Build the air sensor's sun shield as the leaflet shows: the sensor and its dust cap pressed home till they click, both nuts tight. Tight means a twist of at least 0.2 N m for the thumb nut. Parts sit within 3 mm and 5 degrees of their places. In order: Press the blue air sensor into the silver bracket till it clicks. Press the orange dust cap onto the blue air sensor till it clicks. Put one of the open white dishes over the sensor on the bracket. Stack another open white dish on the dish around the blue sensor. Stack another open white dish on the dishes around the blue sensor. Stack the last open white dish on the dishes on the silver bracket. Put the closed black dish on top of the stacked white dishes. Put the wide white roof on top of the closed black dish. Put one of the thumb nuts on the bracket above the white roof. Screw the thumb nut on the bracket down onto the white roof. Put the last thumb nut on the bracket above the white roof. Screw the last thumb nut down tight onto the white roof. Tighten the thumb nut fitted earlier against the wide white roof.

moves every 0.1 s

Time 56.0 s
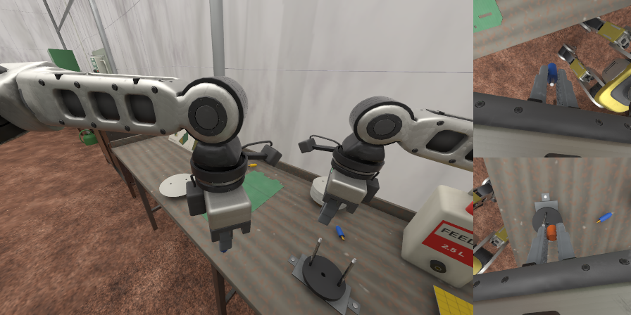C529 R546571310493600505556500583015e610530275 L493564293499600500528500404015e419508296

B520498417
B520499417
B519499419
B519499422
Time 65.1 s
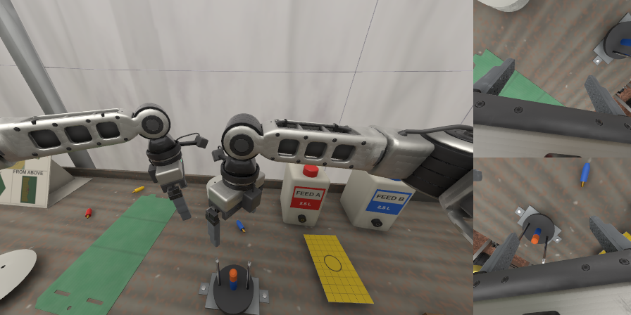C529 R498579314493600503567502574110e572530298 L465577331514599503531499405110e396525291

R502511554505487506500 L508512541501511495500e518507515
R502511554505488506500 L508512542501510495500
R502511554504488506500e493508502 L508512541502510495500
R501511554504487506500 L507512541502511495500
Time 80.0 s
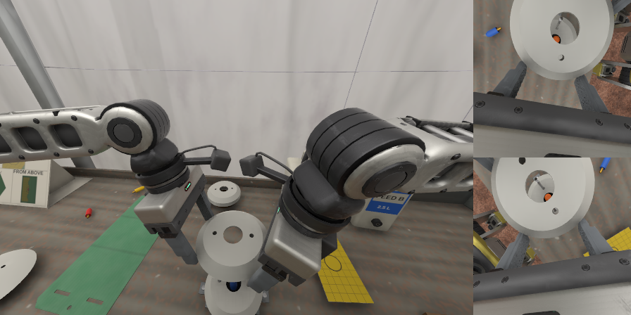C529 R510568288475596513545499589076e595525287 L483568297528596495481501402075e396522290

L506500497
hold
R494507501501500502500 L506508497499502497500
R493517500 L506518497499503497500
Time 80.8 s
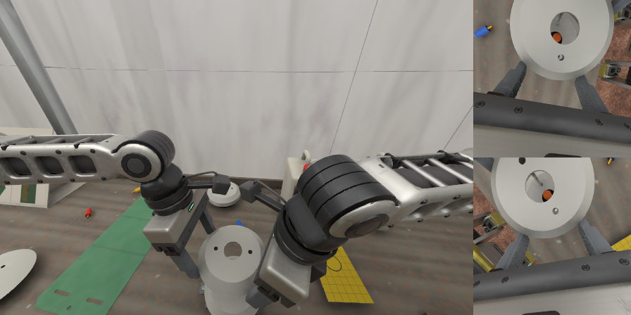C529 R509580287475596514547500588076e595531288 L483580297528596494479500402075e396527291

R494511502 L506512497e501502502
R494508502 L506508497
R494506502 L506507497
R494505502 L506506497
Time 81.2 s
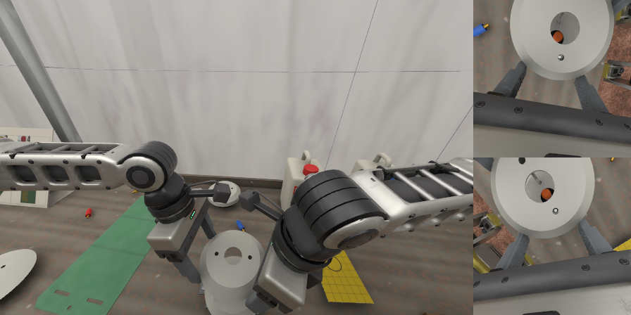C529 R509584287475596514547500588076e595534289 L483584297528596494478500402075e396528291

R494503502 L506504497
hold
hold
R494512502 L506513497
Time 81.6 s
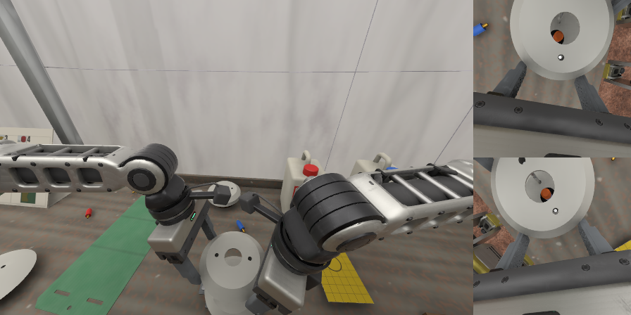C529 R509585287475596514547499588076e595534289 L483585297528596494478501402075e396529292

R494525502 L506526497
R494532501 L506533497
R495532501 L506533497
R495529501e499517499 L506530497
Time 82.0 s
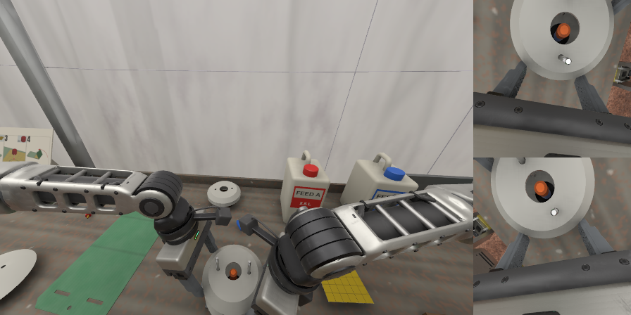C529 R510599287475596514548500588077e595542288 L483599297528596494478500402075e396535292

R495524502e499513499 L506525497
R494517502e498510500 L505518497
R494511502 L505512497
R494505502
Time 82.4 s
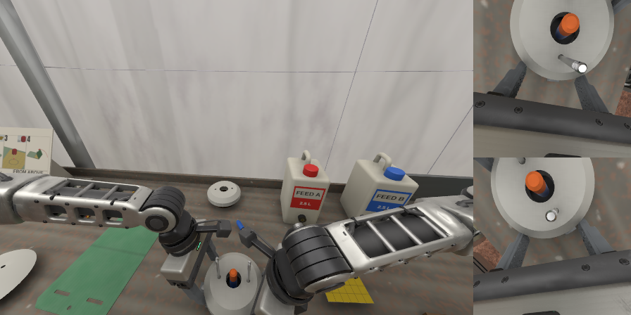C529 R509606287475596514547500588077e595547288 L483606297528596494478500402075e397539293

hold
hold
R495499501501499502533 L506501497499502498535
hold
R496500501
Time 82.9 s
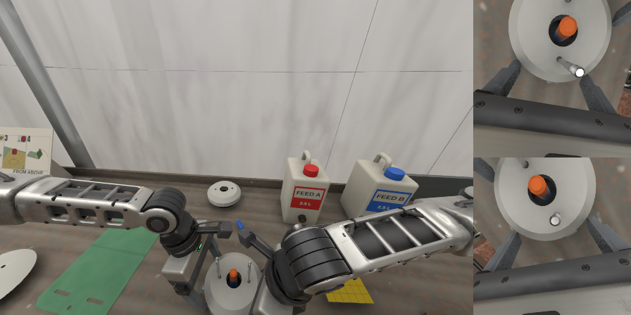C529 R508606287474595515547500588110e594547288 L484606296530595493477500403108e397540293

L501500500500500500500
R500498500 L499497500
R500486500 L499486500
R500472500 L500473500
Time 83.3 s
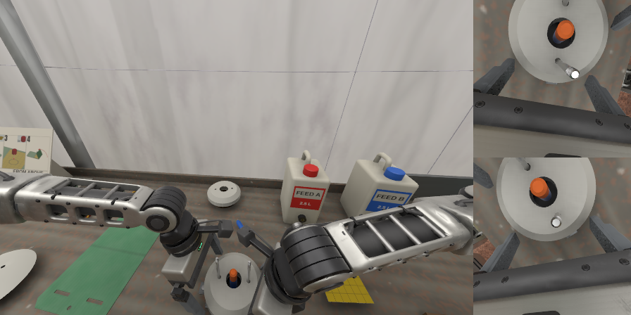C529 R508603287473595515547500588110e594546288 L484604296530595493477500403110e397539293

R500460500e500489501 L500460500e498477498
R500452501 L500451501
R500449505e501460500 L499448505e499486498
R499452512500499500500e500458499 L498453511e498479496
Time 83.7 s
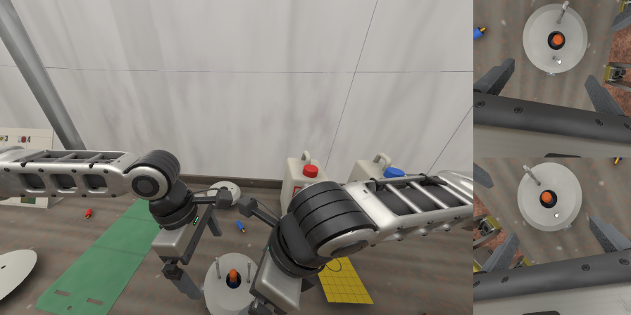C529 R508584288473595515547500589110e594536289 L484584297530595494477501403110e396531292

R496471529500498500500e500479499 L495471527499498500500
R495491544499497500500 L494490543500497500500
R494504553499496500500 L493504550500497500500
R494508554500496500500 L492508551500496500500
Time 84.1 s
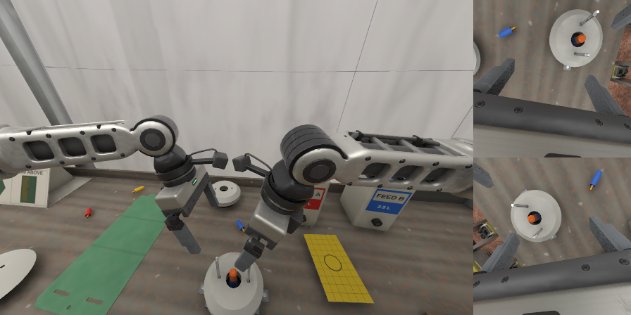C529 R506577305472595512543501590110e593531290 L482577313530595494480500402110e397527292

R495509553501497500500 L492509550500496500500e509505508
R495510553501497500500 L492510550500496500500e510503508
R495510554501496500500 L491510551501496500500
R495510554501496500500 L491509551501497500500
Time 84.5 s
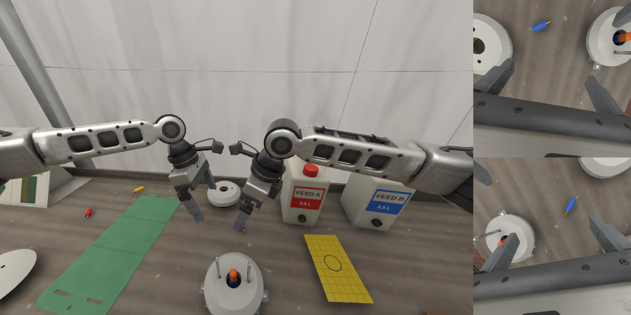C529 R504580327472595511538500593110e586535294 L478581334531595495486500401110e402530296

R495510554501497500500 L492508550501497500500
R494510553500497500500 L492509550501496500500
R494510553500497500500e464503511 L492509550500496501500e529503515
R494511553501497500500e459501510 L492510550500496501500
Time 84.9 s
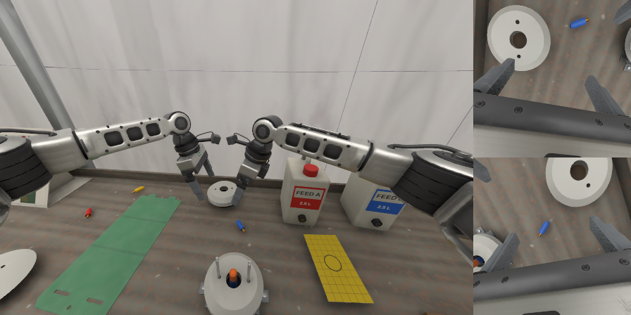C529 R502584350471595509533501594110e573538298 L475584356531595496491499400110e412532302

R495517547502497500500 L494516545501497500500
R496524538501498500500 L494524536501498500500
R498526522501499499500 L497526521501498500500
R500524508 L499524508
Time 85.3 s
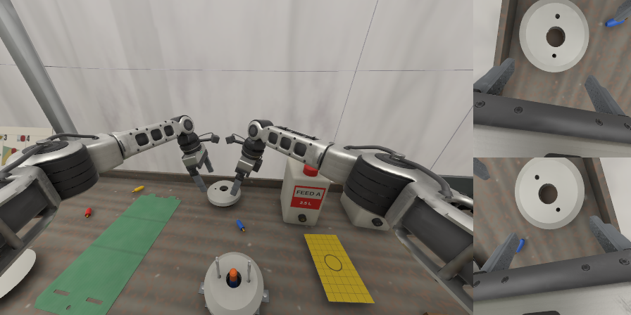C529 R500592366470595508530501596110e556541301 L473592371531595498494499400110e425537306

R500515501 L500514501
hold
hold
R500500500500500500500
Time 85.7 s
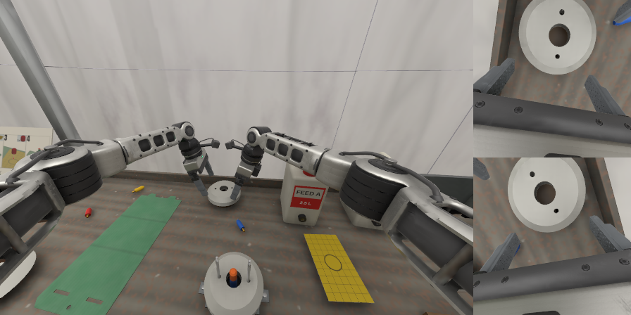C529 R500596366471595509530500596110e556543301 L473596371531595498495500400110e425539307

hold
R501501500500500500473 L500502500500500500473
R502508499 L498508500
R504514499 L496514500
R504518499 L496517501
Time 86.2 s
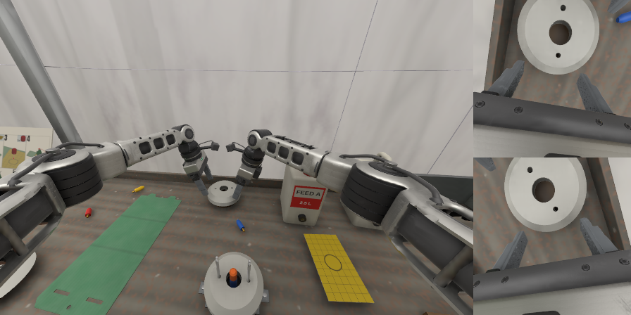C529 R501599366471595509530500595083e557544301 L472599371531595498495500400083e425541307

R502517500 L498517501
R500515500 L501515500
R498512500 L502512500
R495507501 L505508499e504500501
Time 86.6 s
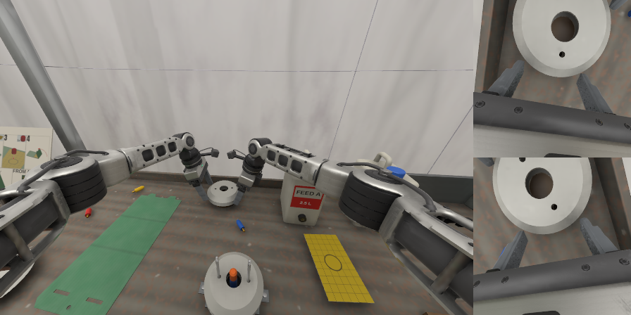C529 R501606366471595509530500596083e556548300 L472605371531595498495500400083e426544307

R492503502 L508503499
R494500501
R497500500500500501492 L503500499500501500492
hold
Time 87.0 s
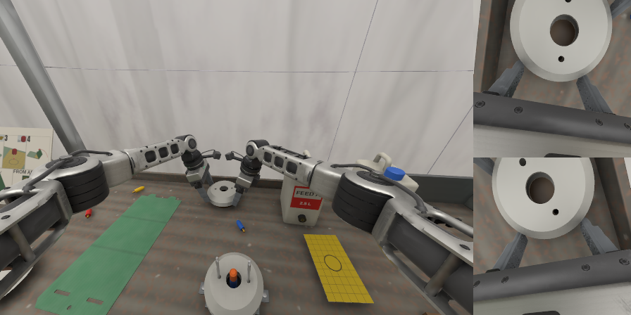C529 R500607366472595509530500595078e553548300 L473607372530595499495500400078e427544307

hold
hold
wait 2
R495485500 L506485498
R495471498 L506472496
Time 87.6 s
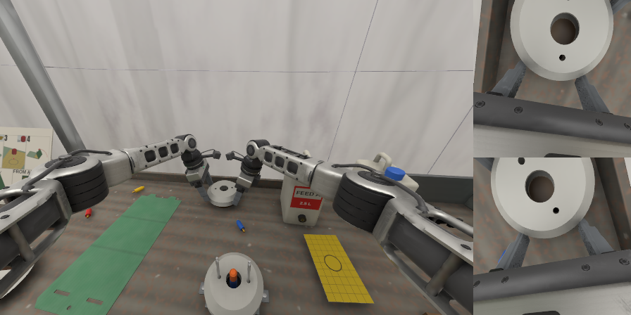C529 R500605366472595509530500595076e554547300 L473605371530595499495500400077e427543307

R497465486501501501500 L508467484
R498468472500502501500e536484499 L509469471500503499500
R500472461500503501500e542483496 L511473461499504499500
R501477453500503501500 L513478453499505499500
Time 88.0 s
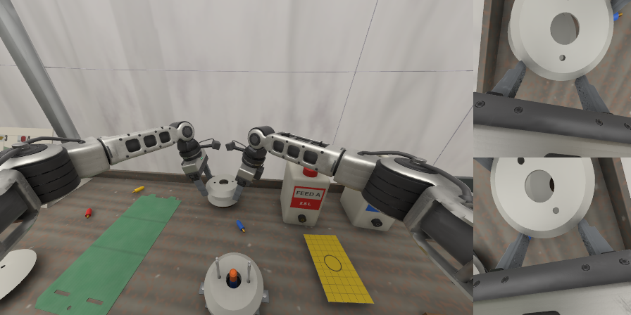C529 R501592356472596510532500595076e567541300 L474592362529596499493501400077e416536304

R501480448500503502500 L514481449499505498500e472487487
R501480447500503502500 L513480448499505498500
R501480447500503502500 L513481447499505498500
R501481448500503501500 L514481448499505499500
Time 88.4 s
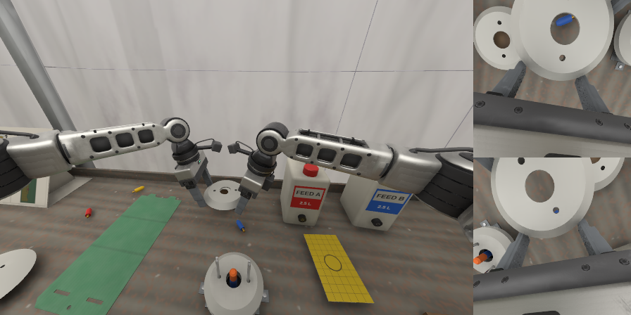C529 R504584334473596512537499593076e583537295 L477584342529596498488501401077e404531298

R501481448500503501500 L514481448499505499500
R501480448500503502500e518487491 L514481447499505498500e488489490
R501480448500503502500e515485491 L513482447498505498500e489490491
R501480449500503502500e512486492 L513482447498505498500e493490493
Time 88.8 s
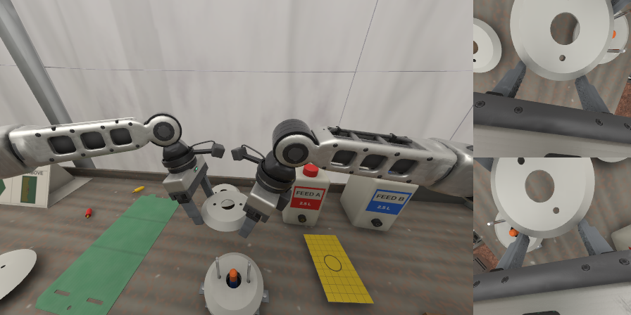C529 R507577312474596513542499591076e591532291 L480577321529596496483501401077e398527293

R501482450500503502500e508487493 L513482449499505498500e494490494
R501482452500503502500 L513482450499505498500e498490496
R500485460500502502500 L512486458499504498500e500491498
R498489471500501502500 L510490468499503498500
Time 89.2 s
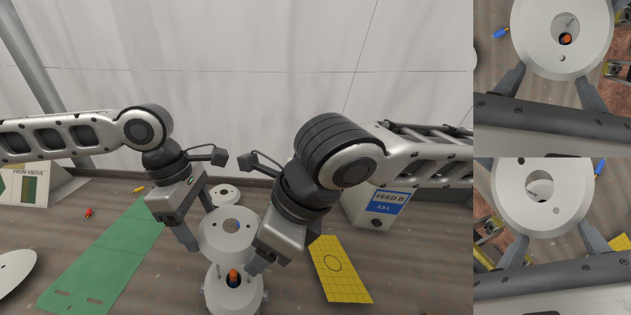C529 R509570292475596514547499588076e594526288 L482570302528596495478501402077e396523291

R497493484500501502500 L508494480
L507497490499502498500
L506499496
hold
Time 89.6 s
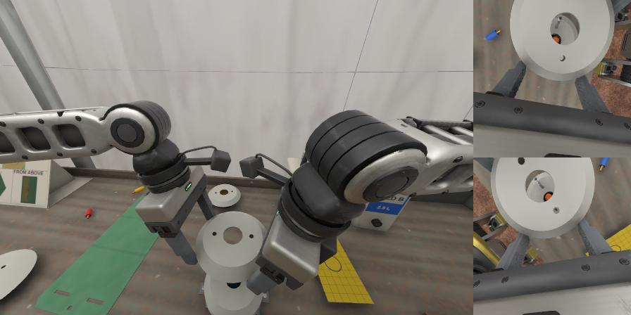C529 R510569287475596514548500588076e594524287 L483569298528596494477501403077e396522290

hold
R494506501 L506507497499502498500
R494516501501501502500 L506517497499503498500
R494522501501501502500 L506523497
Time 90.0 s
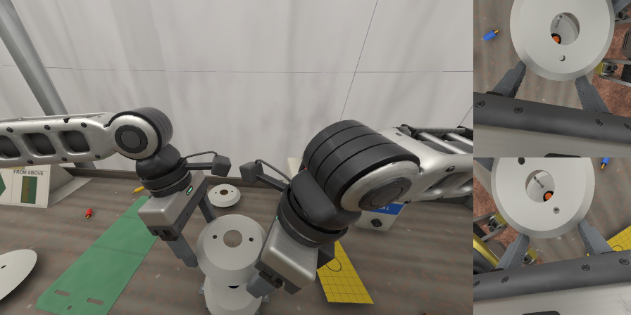C529 R509572287475596514549500587076e594526288 L483572298528596493476500403077e396524291

R494523501501501502500 L506524497500503498500
R494520501501501502500 L506521497500503498500
R494516501 L506516497
R495512502 L506512497
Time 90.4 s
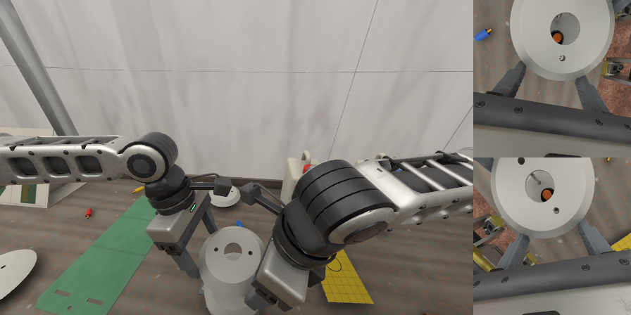C529 R509581286476596515551500586076e594531289 L483581298528596493474500403077e396528292

R495508502 L506509497
R495506502 L505507497
R494506502 L505506497
L505504497
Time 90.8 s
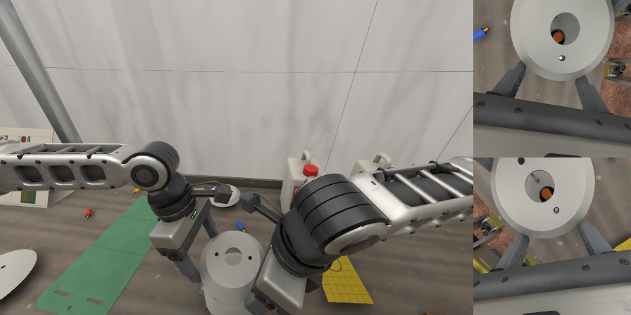C529 R509584286476596515551500586076e594533289 L483584298528596493474500403077e396530292

R495501503 L506502497
hold
hold
R494509502 L505510497
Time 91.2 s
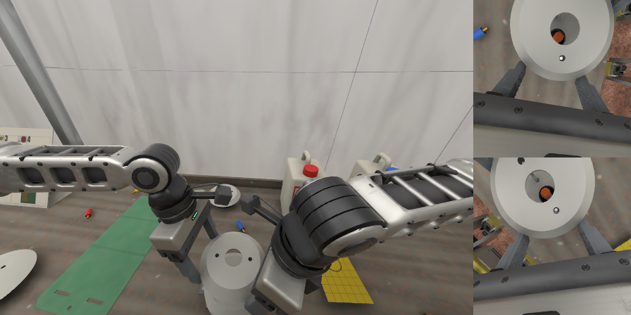C529 R509585286476596514551500586076e594533289 L483585298528596493474500403077e396530292

R495520502 L505521497e504509503
R495527502 L505528497e503511503
R495527502 L506528497e505512504
R495523502 L505524497
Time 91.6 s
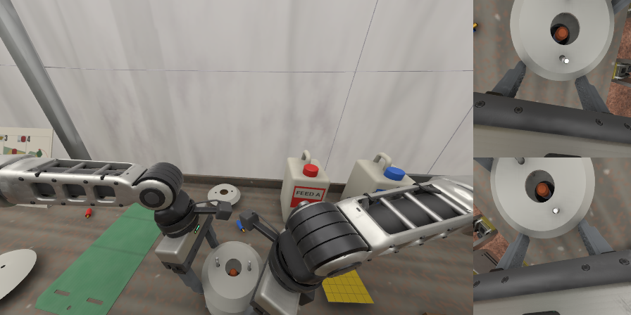C529 R509595286476596514551500586076e594540289 L483595298528596493474500403077e397534293

R495518503 L505519497
R495513502 L505513497
R495508502 L505509497
R495504502
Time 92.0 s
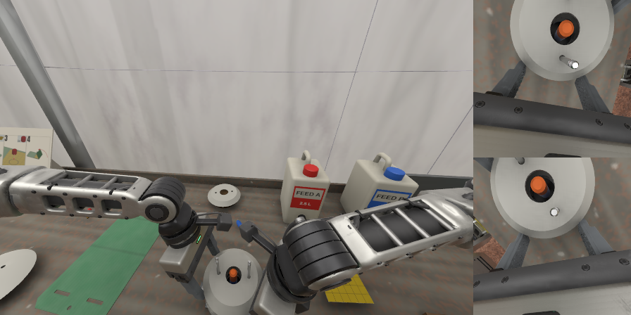C529 R509602286475596514551500586076e594544289 L483602298528596493474500403077e397537293

L505501497
hold
hold
R495499502501499502534 L505500497499501498533
hold
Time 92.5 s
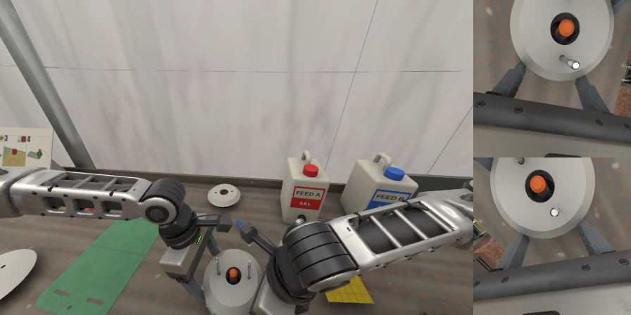C529 R509602286475596515550500586077e594544289 L483602298529596493474501403079e397537293

hold
L501501500
R500493500 L500493500
R500480500 L500480500
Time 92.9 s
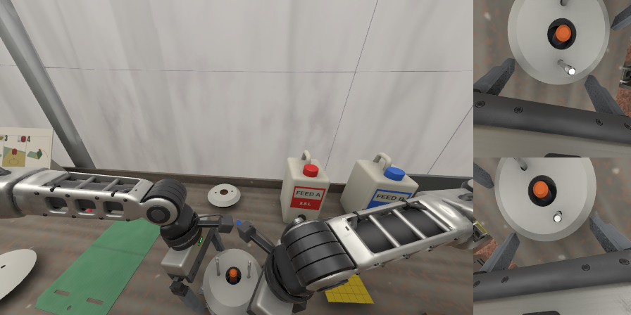C529 R508601287474595515550500587110e594544289 L485601297530595492473500404110e397537293

R500465501 L500465500
R501454500e501468500 L500454500e499490498
R500452506e501467499 L499452506e501476497
R498458518500499500500 L497458517500499500500e501473497
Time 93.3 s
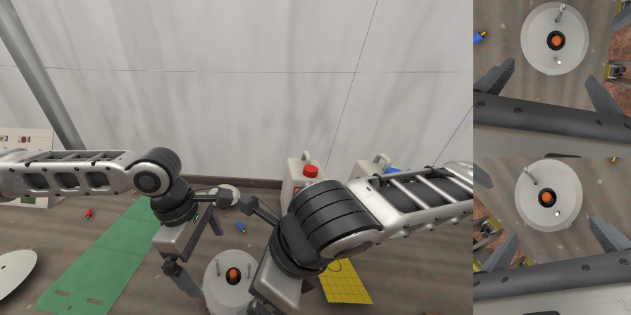C529 R508583288474595516550499587110e594533289 L484584298530595492473500404110e397530292

R496473533500498500500 L496472531500497500500e502485499
R495491545500496500500 L493492542499496500500e503499502
R494505552500495500500 L492505549499496500500
R494509554500496500500 L491509550500496500500
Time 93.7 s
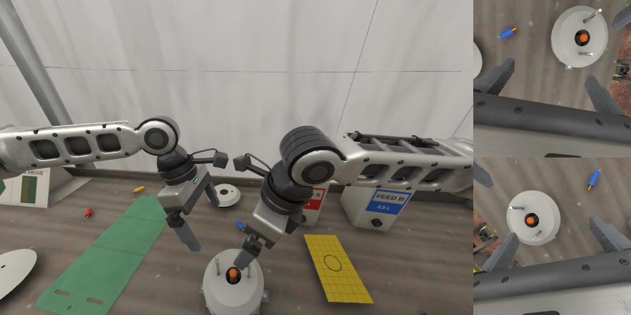C529 R506577305473595514545500589110e592531290 L482577314530595493478499402110e398527293

R495509554500496500500 L492509549501496500500
R495510553500496500500 L492509549501496500500
R495510553501496500500 L492509550501496500500e514503510
R495510553501496500500 L492509550501495500500
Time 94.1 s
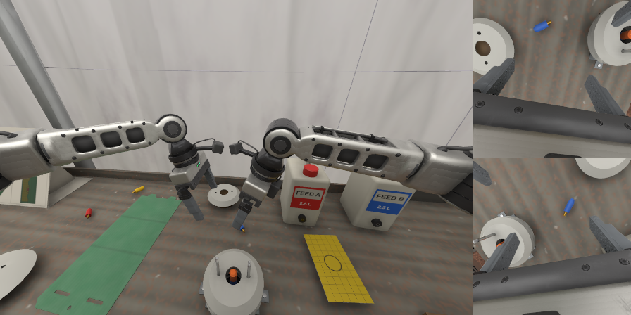C529 R504581328472595511540501592110e585535294 L479581335531595494484500401110e403530297

R494510553501496500500 L492508550501495501500
R494510554501496500500e469504512 L492508550500496501500
R494510553501496500500e464502512 L492509549500496500500
R495510551501496500500 L492509547501496500500
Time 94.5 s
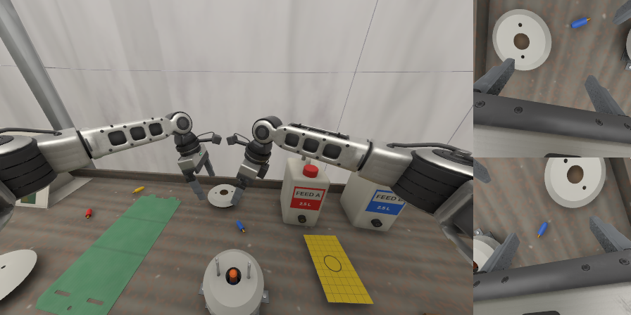C529 R502585351471595510534501594110e572537299 L475585357530595496490499401110e413533303

R495516544501497500500 L493515541501496500500
R497528533501498500500 L495526531501497500500
R498536522501498499500 L497535520501498500500
R499533511 L499532510
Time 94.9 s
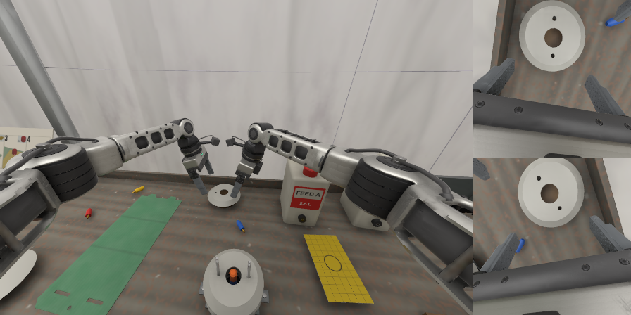C529 R500595366470595508530501596110e556542301 L473595370531595498494500400110e425539306

R499523503 L500522503
R501512500 L500510500
hold
R500500500
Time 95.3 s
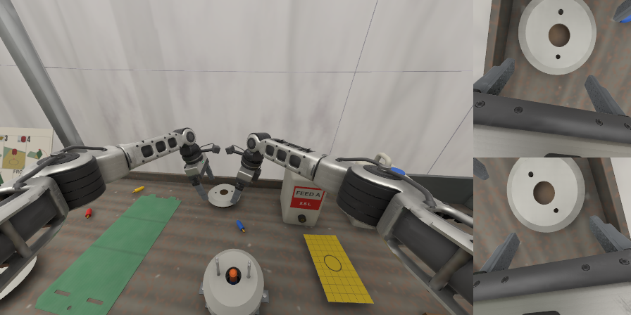C529 R500601366471595509529500596110e555545300 L473601371531595498494500400110e426542307

hold
R500500500
R500501500500500500473 L500500500500500500473
R502506499 L498506500
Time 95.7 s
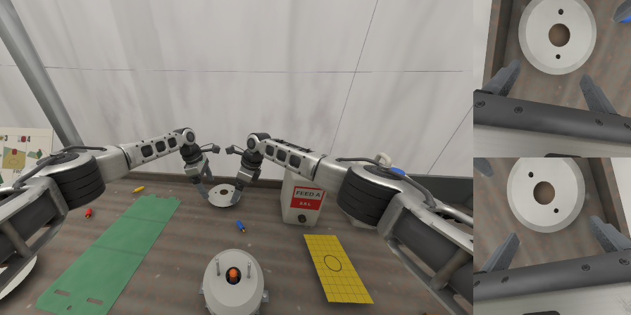C529 R500601366471595509529500596096e555545300 L473601371531595499494500400083e426542307

R504512498 L496513501e501504500
R504516499 L496517501e501505499
R502517499 L498517500
R499515500 L500516500
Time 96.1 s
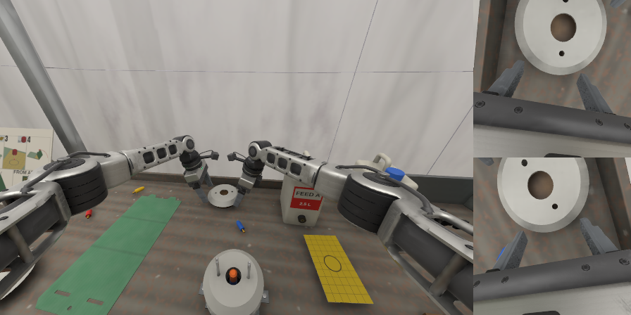C529 R502608366471595509529500596083e556549300 L471608371531595498494500400083e426545307

R498513500 L502513500
R496508501 L505508500
R493504502 L507503499
R493500501 L506500499
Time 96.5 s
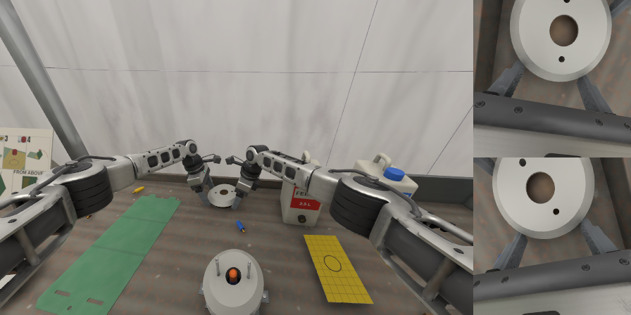C529 R500611366471595509529500596083e552551300 L473611371530595499495500400083e428547307

R496499500500500501492 L503499499500500500492
R497499500500500501500
L505499499
hold
hold
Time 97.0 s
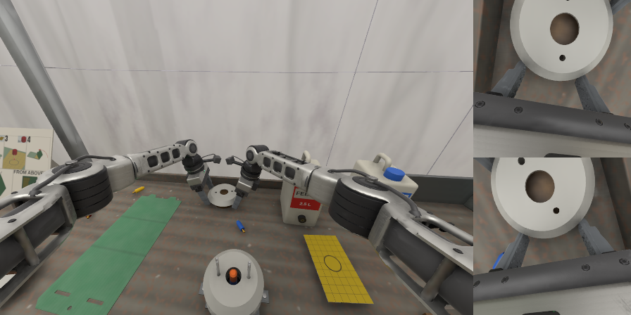C529 R500611366472595509530500595077e552551300 L473611372530595499495500400078e428547307

hold
hold
R495485500 L506486498
R496471497 L506472496
R497465486501501501500e527481502 L508466485
